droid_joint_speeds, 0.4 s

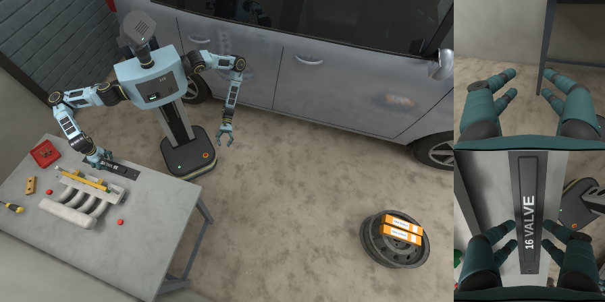R joints 102 121 -107 135 -99 90 61, 258 -433 875, 0 0 -100, -70 72 0, 41, tips 18 -29 131, 19 28 131, -19 29 131, -19 -28 131. L joints -15 68 -52 104 -120 -32 -110, 354 233 691, 78 -54 -33, -57 -82 -1, 41, tips 18 29 131, 19 -28 131, -19 -29 131, -19 29 131. Torso joints 644. Base. Camera 1051 11 1950, -45 15 -88, 43 90 -6

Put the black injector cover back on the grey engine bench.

[-0.07, -0.03, -0.13, -0.03, -0.10, -0.16, 0.01, 0.63, 0.000, 0.000, 0.000, 0.000, 0.000, 0.000, 0.000, 0.000, 0.000, 0.000, 0.000, 0.000, 0.00, 0.00, 0.00, 0.00, 0.00, 0.00, 0.00, 0.63, 0.000, 0.000, 0.000, 0.000, 0.000, 0.000, 0.000, 0.000, 0.000, 0.000, 0.000, 0.000, 0.000, 0.000, 0.000, 0.000]
